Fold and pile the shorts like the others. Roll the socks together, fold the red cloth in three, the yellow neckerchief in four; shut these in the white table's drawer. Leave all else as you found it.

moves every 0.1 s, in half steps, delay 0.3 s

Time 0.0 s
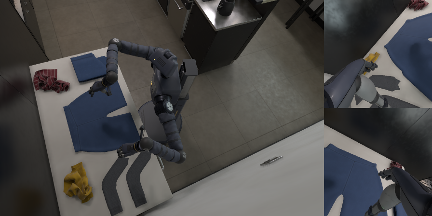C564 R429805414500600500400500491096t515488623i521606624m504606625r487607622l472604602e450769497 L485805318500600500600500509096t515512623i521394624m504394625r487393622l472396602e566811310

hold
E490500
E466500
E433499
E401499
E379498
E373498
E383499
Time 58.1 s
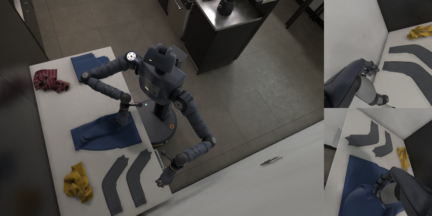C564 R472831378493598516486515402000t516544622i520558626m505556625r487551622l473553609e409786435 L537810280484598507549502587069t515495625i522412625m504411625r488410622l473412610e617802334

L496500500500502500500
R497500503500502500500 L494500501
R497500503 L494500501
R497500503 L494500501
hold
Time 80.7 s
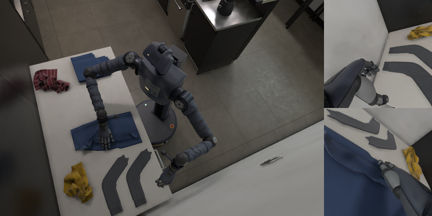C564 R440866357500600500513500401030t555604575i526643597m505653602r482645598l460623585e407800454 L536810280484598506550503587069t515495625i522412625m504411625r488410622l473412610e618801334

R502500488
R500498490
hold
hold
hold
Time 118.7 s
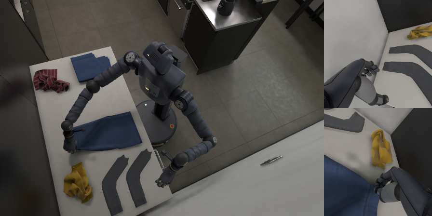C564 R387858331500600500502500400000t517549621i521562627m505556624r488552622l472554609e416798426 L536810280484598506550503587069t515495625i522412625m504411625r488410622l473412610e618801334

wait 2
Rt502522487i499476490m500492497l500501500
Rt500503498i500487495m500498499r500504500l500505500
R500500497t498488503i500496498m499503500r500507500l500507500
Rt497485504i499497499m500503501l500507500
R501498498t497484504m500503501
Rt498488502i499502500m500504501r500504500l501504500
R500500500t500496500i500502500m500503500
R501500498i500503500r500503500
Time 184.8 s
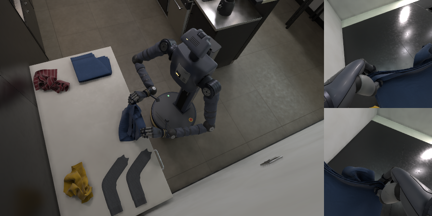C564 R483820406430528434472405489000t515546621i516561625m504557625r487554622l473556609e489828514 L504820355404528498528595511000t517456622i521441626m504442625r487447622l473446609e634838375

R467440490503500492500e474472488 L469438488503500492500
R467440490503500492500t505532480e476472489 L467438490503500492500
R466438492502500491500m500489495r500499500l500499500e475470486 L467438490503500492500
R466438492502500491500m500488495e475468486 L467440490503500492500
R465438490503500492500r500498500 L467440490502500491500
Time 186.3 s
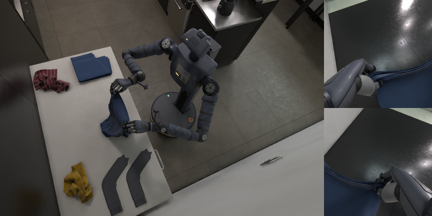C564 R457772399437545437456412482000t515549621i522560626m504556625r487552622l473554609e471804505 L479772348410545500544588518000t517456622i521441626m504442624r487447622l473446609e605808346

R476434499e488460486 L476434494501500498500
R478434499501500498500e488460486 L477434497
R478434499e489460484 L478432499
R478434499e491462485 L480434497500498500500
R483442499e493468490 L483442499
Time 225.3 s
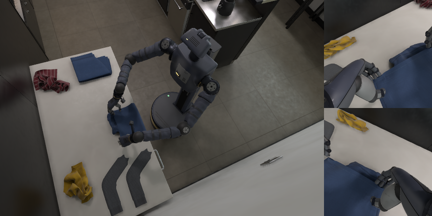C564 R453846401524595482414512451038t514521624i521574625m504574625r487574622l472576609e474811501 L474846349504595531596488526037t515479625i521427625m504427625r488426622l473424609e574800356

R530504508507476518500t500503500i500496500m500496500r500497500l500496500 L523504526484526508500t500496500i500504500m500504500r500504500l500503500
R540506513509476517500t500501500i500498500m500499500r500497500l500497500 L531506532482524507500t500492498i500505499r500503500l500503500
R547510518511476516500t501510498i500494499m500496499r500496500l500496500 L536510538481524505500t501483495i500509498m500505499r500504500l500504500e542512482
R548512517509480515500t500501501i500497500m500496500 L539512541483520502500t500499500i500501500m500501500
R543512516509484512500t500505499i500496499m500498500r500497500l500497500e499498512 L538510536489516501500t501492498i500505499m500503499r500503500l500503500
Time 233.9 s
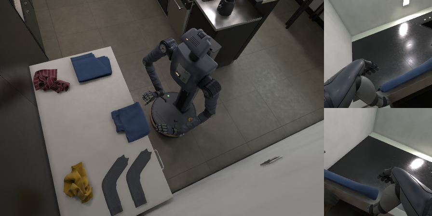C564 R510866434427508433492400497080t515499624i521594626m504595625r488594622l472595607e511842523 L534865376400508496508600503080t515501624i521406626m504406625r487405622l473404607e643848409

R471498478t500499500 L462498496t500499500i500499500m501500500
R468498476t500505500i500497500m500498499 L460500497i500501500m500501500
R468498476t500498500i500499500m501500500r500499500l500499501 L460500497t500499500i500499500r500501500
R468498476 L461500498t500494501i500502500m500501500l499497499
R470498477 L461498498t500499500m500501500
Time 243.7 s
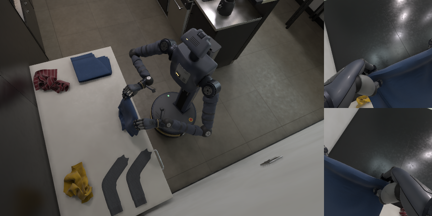C564 R473810413444557440444420477001t517545621i520563626m503560624r487555622l473556609e480817520 L492810366418557503556580523000t517455621i523439626m504441626r487448622l473446609e620824356

R483450492508500483500e478468470 L482448491507500485500
R486462495505500486500e483476477 L488460493505500486500
R491472498505500491500e488482483 L491470495505500491500
R496484499e493490490 L495482496
Re498496496 L498492499501500498500
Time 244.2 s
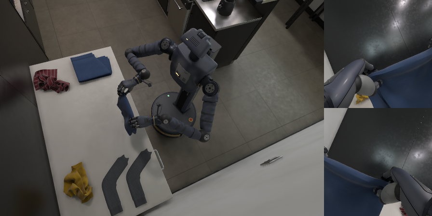C564 R468797410454569444432432472001t517545621i520563626m503560624r487555622l473556609e475810513 L487797364428569507568568528000t517455621i523439626m504441626r487448622l473446609e611809346

hold
R502498501
hold
hold
hold
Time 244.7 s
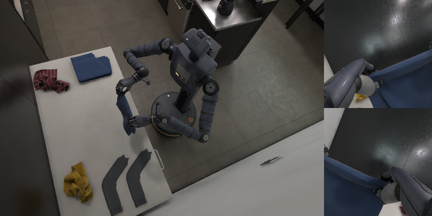C564 R466793410457572446430436470001t517545621i520563626m503560624r487555622l473556609e473807511 L486793363431572509571564530000t517455621i523439626m504441626r487448622l473446609e608805344

R502496501
hold
hold
hold
hold
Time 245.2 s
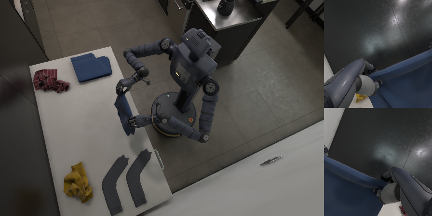C564 R466793410457572445430435470001t517545621i520563626m503560624r487555622l473556609e473807511 L486793363431572509571564530000t517455621i523439626m504441626r487448622l473446609e608805344

hold
hold
hold
hold
hold
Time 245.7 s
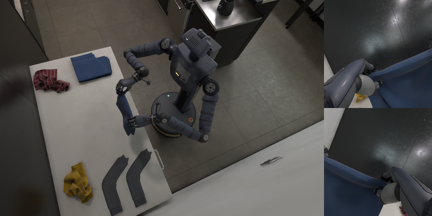C564 R466793410457572445430435470001t517545621i520563626m503560624r487555622l473556609e473807511 L486793363431572509571564530000t517455621i523439626m504440626r487448622l473446609e608805344

hold
hold
hold
hold
hold
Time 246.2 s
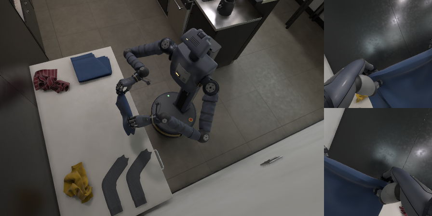C564 R466793410457572445430435470001t517545621i520563626m503560624r487555622l473556609e473807511 L486793363431572509571564530000t517455621i523439626m504440626r487448622l473446609e608805344

hold
hold
hold
hold
hold
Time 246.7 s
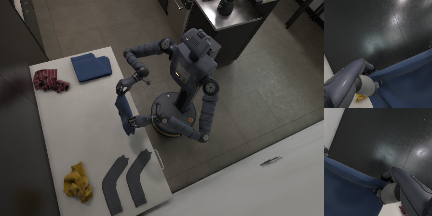C564 R466793410457572445430435470001t517545621i520563626m503560624r487555622l473556609e473807511 L486793363431572509571564530000t517455621i523439626m504440626r487448622l473446609e608805344

hold
E498499
E487496
E464491
E433484
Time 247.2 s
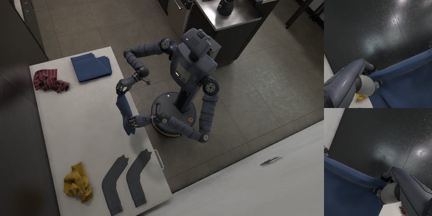C564 R466793410457572445430435470001t517545621i520563626m503560624r487555622l473556609e473807511 L486793363431572509571564530000t517455621i523439626m504440626r487448622l473446609e608805344

E401477
E373470
E353465
E342463
E340462
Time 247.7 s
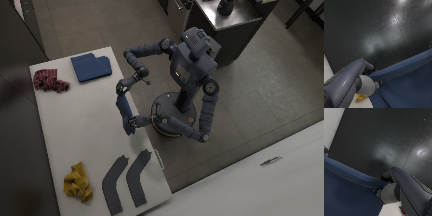C564 R466793410457572445430435470001t517545621i520563626m503560624r487555622l473556609e473807511 L486793363431572509571564530000t517455621i523439626m504440626r487448622l473446609e608805344

E349464
E366468
E392475
E425483
hold
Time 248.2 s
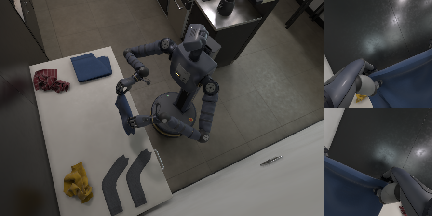C564 R466793410457572445430435470001t517545621i520563626m503560624r487555622l473556609e473807511 L486793363431572509571564530000t517455621i523439626m504440626r487448622l473446609e608805344

hold
hold
hold
hold
hold
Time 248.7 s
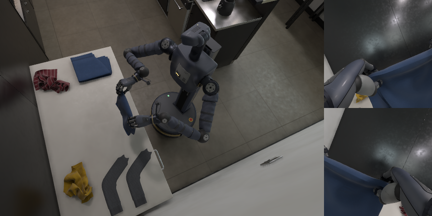C564 R466793410457572445430435470001t517545621i520563626m503560624r487555622l473556609e473807511 L486793363431572509571564530000t517454621i523439626m504440626r487448622l473446609e608805344

hold
hold
hold
hold
hold
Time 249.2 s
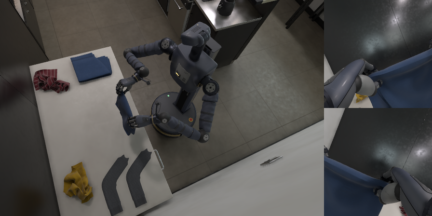C564 R466793410457572445430435470001t517545621i520563626m503560624r487555622l473556609e473807511 L486793363431572509571564530000t517454621i523439626m504440626r487448622l473446609e608805344

hold
hold
hold
R500492500e500490500 L501490501e501490499
R500476500e500476500 L501476501e501474499
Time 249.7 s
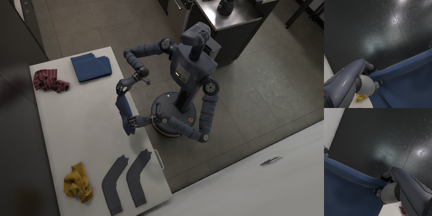C564 R466793410457572445430435470001t517545621i520563626m503560624r487555622l473556609e473807511 L486793363431572509571564530000t517454621i523439626m504440626r487448622l473446609e608805344

R501458501e499462499 L501458501e500460500
R503446503e499454496 L501448501e499452499
R501444501e497452494 L501444501e497450497
R500454500e499456499 L501454499e500456500
R500460500e500458500 L501460499e501460501
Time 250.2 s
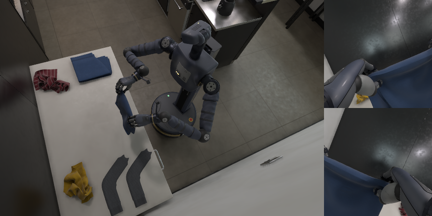C564 R466788410457572445430436470001t517545621i520563626m503560624r487555622l473556609e473803511 L486788363431572509571564530000t517454621i523439626m504440626r487448622l473446609e608800344

R501462501e501460501 L500462500e501460501
R501470501e503464506 L501470501e503464503
Re503480506 L501486501
hold
R500500500499500499500
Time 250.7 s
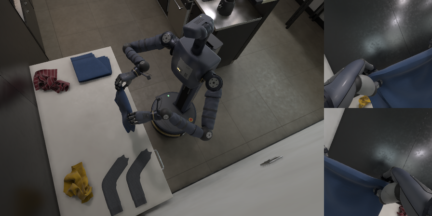C564 R466775410457572445430436470001t517545621i520563626m503560624r487555622l473556609e472791510 L486776363431572509571564530000t517454621i523439626m504440626r487448622l473446609e607788343

hold
hold
R501498501
hold
E507502
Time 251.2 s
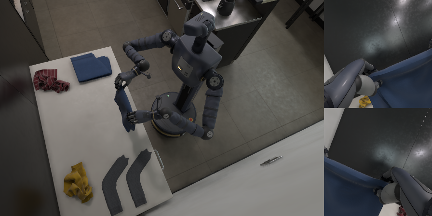C564 R466774410457572445429436471001t517545621i520563626m503560624r487555622l473556609e473789511 L486774363431572509571564530000t517454621i523439626m504440626r487448622l473446609e608786344

E527507
E556515
E588523
R501498502 E617531
E640537
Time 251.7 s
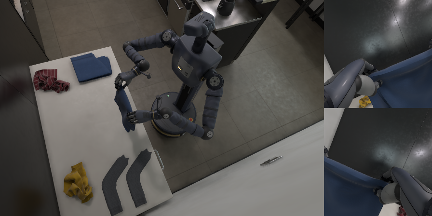C564 R466774410457572445429436471001t517545621i520563626m503560624r487555622l473556609e473789511 L486774363431572509571564530000t517454621i523439626m504440626r487448622l473446609e608786344

E655541
E661543
E658542
E646539
E625534
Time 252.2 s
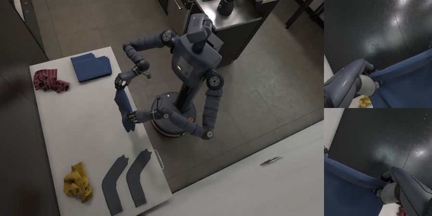C564 R466774410457572445429436471001t517545621i520563626m503560624r487555622l473556609e473789511 L486774363431572509571564530000t517454621i523439626m504440626r487448622l473446609e608786344

E597526
E563517
hold
hold
hold
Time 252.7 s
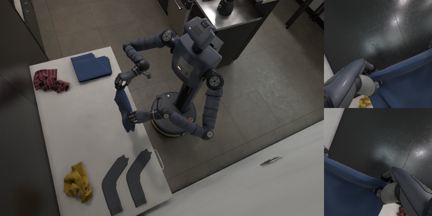C564 R466774410457572445429436471001t517545621i520563626m503560624r487555622l473556609e473789511 L486774363431572509571564530000t517454621i523439626m504440626r487448622l473446609e608786344

hold
hold
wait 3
B500500498
B500500493
B500500486
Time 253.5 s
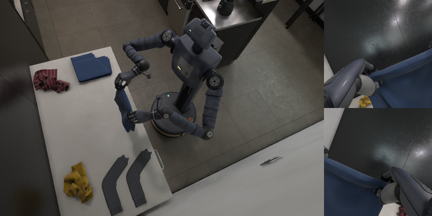C564 R466774410457572445429436471001t517545621i520563626m503560624r487555622l473556609e473789511 L486774363431572509571564530000t517454621i523439626m504440626r487448622l473446609e608786344

B500500479
R499498504 B500500473
B500500466
R500498503500502500500 L499498502 B500500460
B500500454
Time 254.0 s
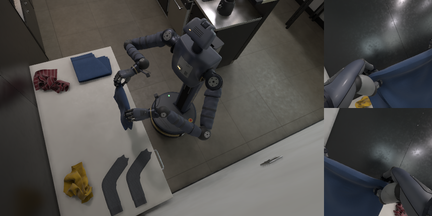C564 R463774417454572448428436475001t517545621i520563626m503560624r487555622l473556609e475789518 L480774370432572513572564526000t517454621i523439626m504440626r487448622l473446609e600786343

B500500449
R501500503 L501500503 B500500443
L501498503500502500500 B500500438
L501498503 B501500433
R501498503 B501500429
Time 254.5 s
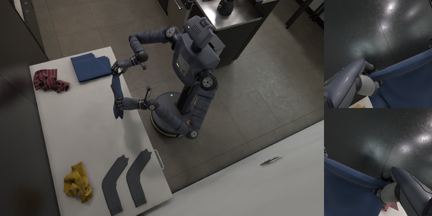C564 R456774438446572456425436487001t517545621i520563626m503560624r487555622l473556609e483789533 L465774389434572523575564514000t517454621i523439626m504440626r487448622l473446609e583786344

B500500425
B500500422
B500500420
B500500417
B500500415
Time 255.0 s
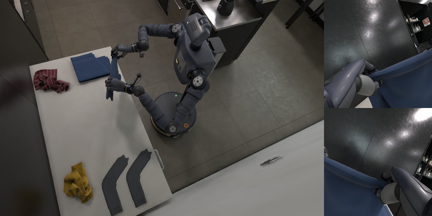C564 R452774476437572471424436506001t517545621i520563626m503560624r487555622l473556609e502789560 L448774425443572540577564494000t517454621i523439626m504440626r487448622l473446609e551785351

L502498500 B501500414
R502498502 B501500414
B501500413
B500500413
L502498500 B500500414
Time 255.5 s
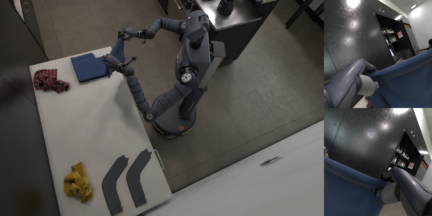C564 R461774520431572492429436530001t517545621i520563626m503560624r487555622l473556609e533789584 L441774473458572555571564471000t517454621i523439626m504440626r487448622l473446609e517785370

B500500416
B500500418
B500500421
B501500424
B501500428
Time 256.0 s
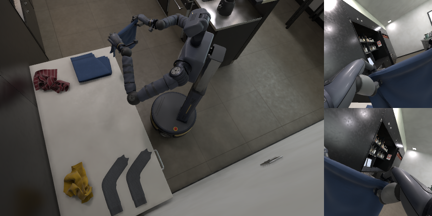C564 R483774560432572514442436550001t517545621i519563626m503560624r487555622l473556609e572789598 L449774522477572565558564450000t517454621i523439626m504440626r487448622l473446609e489786400

B500501431
Li496527488 B500501436
R500498497 L502498496 B500501441
B500501446
Lt504468480 B500501452
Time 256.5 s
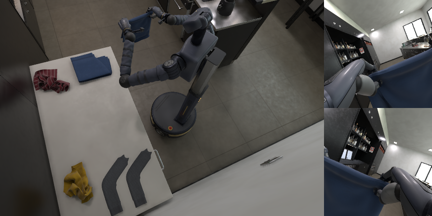C564 R513774589439572533459436565001t517545621i519563626m504560624r487555622l473556609e614789599 L470774562497572569541564435000t517454621i523439626m504440626r487448622l473446609e472786438

B501501458
B501501464
R499498499 L497498497l500501500 B500501470
B500501476
R500498497 B500501484
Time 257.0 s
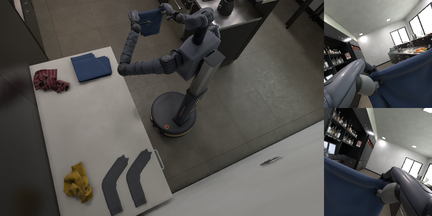C564 R533774601445572542470436570001t517545621i519563626m504560624r487555622l473556609e632789595 L486774581508572569530564429000t517454621i524439626m504440626r487448622l473446609e468786457

R498498496 L498498496m500515493 B501501490
hold
R498500499 Lr500501500 B504501499
B508501501
L500500500 B514501500
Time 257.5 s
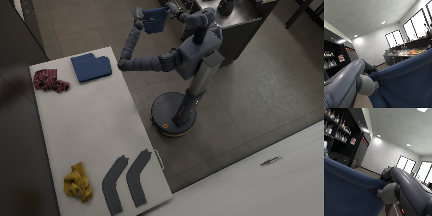C564 R541774604448572546475436572001t517545621i519563626m504560624r487555622l473556609e641789592 L493774588513572568525564428000t517454621i523439626m503441626r487448622l473447609e467785467

B520501497
B525500495
B530500493
B535500493
B540500493
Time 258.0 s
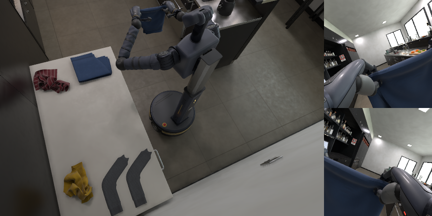C564 R534774610447572545474436572001t517545621i519563626m504560624r487555622l473556609e634789599 L486774592512572568526564428000t516454621i523439626m502441626r487449622l473447609e462785471

B544499492
B549499493
B553499495
B557499496
B560499496
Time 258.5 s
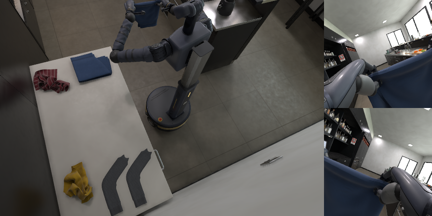C564 R523774625447572545474436572001t517545621i519563626m504560624r487555622l473556609e624789612 L475774608512572568526564428000t516454621i523439626m502441626r487449622l473447609e452785484

B563498497
B566498498
B569499500
B571499503
B573499502
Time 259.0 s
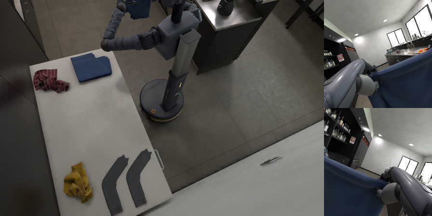C564 R502774653448572546475436572001t517545621i519563626m504560624r487555622l473556609e602789642 L454774636513572568526564428000t517454621i523439627m502441626r487449622l473447609e428785516

B574499501
B575499502
B576499503
B576499503
B576500504
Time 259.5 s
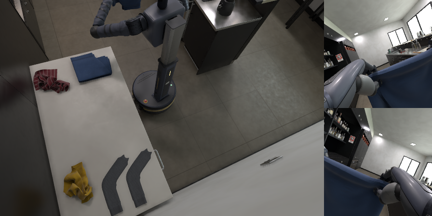C564 R480774681448572546475436572001t517545621i519563626m504560624r487555622l473556609e582789666 L432774664513572568526564428000t517454621i523439627m502441626r487449622l473447609e409785540

B575500504
R501498498 B574500502
B573499501
B571500501
B569500502
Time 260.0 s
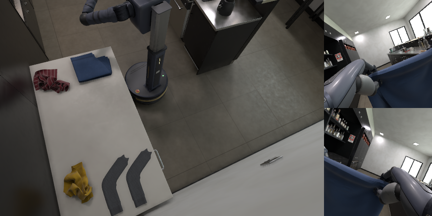C564 R454774713447572545474436572001t517545621i519563626m504560624r487555622l473556609e557789699 L407774695512572568526564428000t517454621i523439627m502441626r487449622l473447609e385785571

Li496528487 B566500502
B564500501
B560500501
B557500501
B553500501
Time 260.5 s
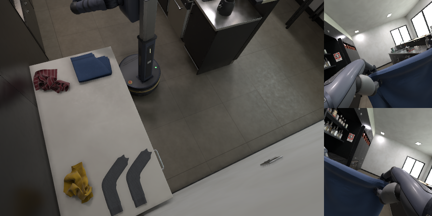C564 R431774742447572545474436572001t517545621i519563626m504560624r487555622l473556609e533789728 L383774724512572568526564428000t516454621i523439627m502441626r487449622l473447609e361785600

B549500501
B544500501
B540500501
B535500501
B530500500
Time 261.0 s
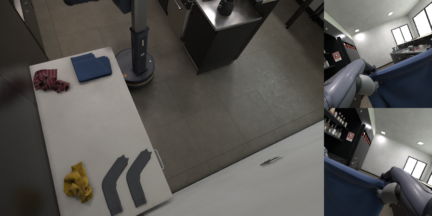C564 R413774764447572545474436572001t517545621i519563626m504560624r487555622l473556609e514789752 L365774747512572568527564428000t516454621i522439627m502441626r487449622l473447609e343785623

B525500500
B520500500
B515500500
B509500500
hold
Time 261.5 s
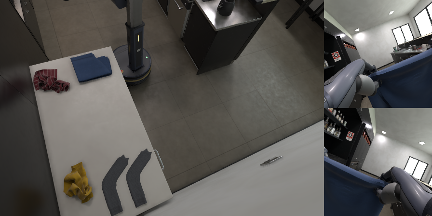C564 R401774778447572545473436572001t517545621i519563626m504560624r487555622l473556609e502789768 L354774760512572568527564428000t516454621i522439627m502441626r487449622l473447609e331785638

B502500503
B504500508
B507500516
L496502502500498500500 B510500524
B513500532
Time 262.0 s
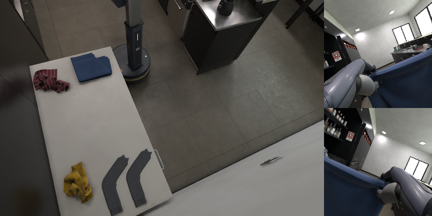C564 R399774779446572544473435571001t517545621i519563626m504560624r487555622l473556609e498789771 L351774761511572569527564429000t516454621i522439627m502441626r487449622l473447609e329785639

L497500497 B516500539
R497498497 B519501545
R497498497500498500500 B521501551
L496500498 B524501556
B526501561
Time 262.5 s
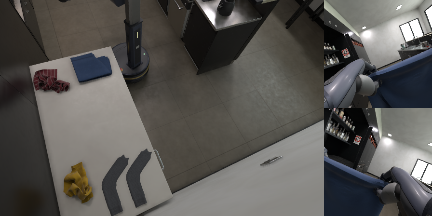C564 R378774776441572537464436568001t517545621i519563626m504560624r487555622l473556609e478789780 L333774752501572569536564433000t516454621i522439626m502441626r487449622l473447609e326786629

B528502567
B529502572
L499498496 B531502575
B533502577
B535503581
